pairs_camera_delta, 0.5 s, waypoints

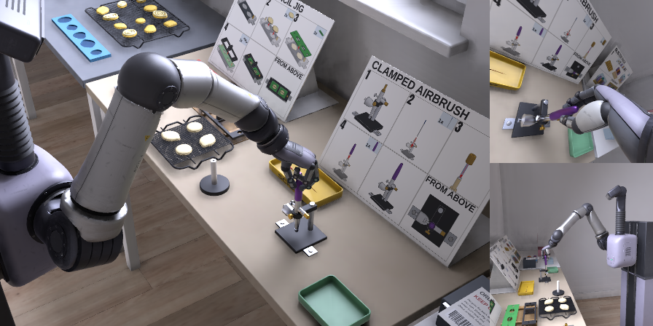R 109 43 1293, 1 80 60, 100 4 -8, 6, tips 12 30 104, 19 50 105, 5 46 104, -8 36 47. Base. Camera 972, -1 -80 -61

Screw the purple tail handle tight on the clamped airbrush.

position x=+0 y=+0 z=+1 rotation rx=+0.1 ry=-0.7 rz=-0.1 grip=+9 thumb thumb_x=+0 thumb_y=-5 thumb_z=+0 index index_x=+0 index_y=+5 index_z=+0 middle middle_x=+0 middle_y=+5 middle_z=+0 ring ring_x=+0 ring_y=+0 ring_z=+0 | base forward=+0 left=+0 turn_left=+0.0
